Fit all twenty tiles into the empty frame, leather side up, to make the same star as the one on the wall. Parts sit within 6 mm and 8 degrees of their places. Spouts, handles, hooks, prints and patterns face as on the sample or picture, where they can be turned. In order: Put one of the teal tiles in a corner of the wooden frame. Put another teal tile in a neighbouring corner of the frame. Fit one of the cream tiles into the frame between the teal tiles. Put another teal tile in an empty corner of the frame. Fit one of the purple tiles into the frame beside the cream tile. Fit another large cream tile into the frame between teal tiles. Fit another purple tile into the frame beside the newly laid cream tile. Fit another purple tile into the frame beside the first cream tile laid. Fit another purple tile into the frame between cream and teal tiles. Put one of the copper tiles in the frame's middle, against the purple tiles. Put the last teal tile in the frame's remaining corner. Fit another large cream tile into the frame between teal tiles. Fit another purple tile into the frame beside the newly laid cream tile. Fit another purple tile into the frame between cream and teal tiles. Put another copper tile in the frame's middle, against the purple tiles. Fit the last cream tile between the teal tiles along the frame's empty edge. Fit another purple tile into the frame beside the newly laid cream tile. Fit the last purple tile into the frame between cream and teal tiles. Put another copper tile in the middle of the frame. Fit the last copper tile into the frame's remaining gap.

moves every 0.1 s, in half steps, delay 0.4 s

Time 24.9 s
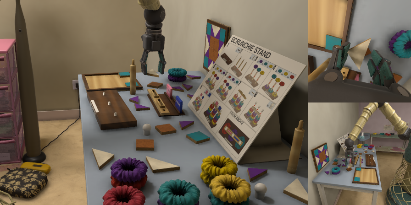C521 R509603605500600499597500525061e457456544

R618500453499504497500
R615500453
R612502454500502500500
R599508459
R580514468
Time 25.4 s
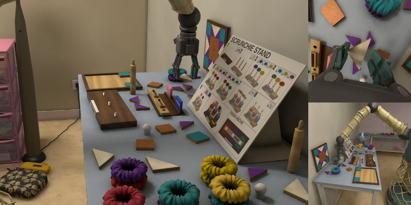C521 R543603591501600499597499523061e473467532

R550518481
R519520494
R500516500
R496506502
hold
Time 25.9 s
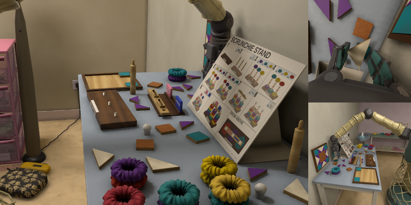C521 R567607581500600499598500522061e483482525

hold
hold
hold
R496498502
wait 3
R500498500500502500482
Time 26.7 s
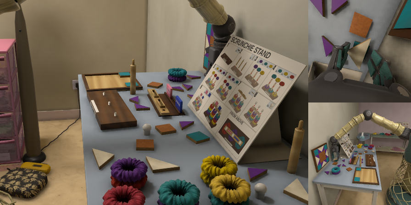C521 R567609581501600499598499522061e484483526

hold
hold
R497498501
R497490501500500500497
R494478501
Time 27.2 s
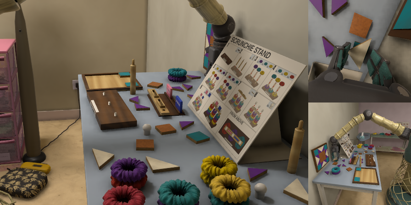C521 R567609581501600499598500521044e484483526

R477472508
R446476521e473456515
R416484534498498499500
R393490545
R384494548500498500500
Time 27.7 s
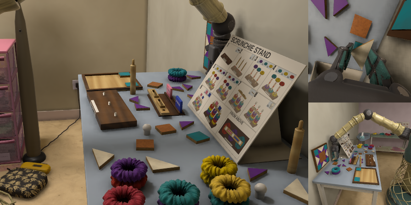C521 R565605581501600499598500521044e482480525

R382496547502496501500
R382498547
R384498548499498502500
R384500548499498502500
R381498549500498500500
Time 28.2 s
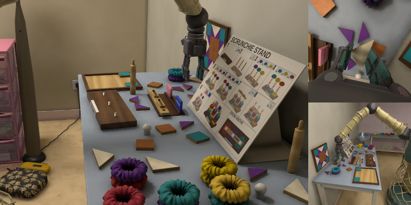C521 R537603593501600500597499523044e470464534

R382498547500496500500
R382498547
R385502547501498503500
R392504544501498503500
R409510537
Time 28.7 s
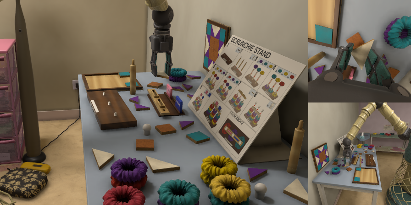C521 R505603607502600500597498525044e454454546

R432520528
R456526518
R483524507
R499518502500498500500
hold
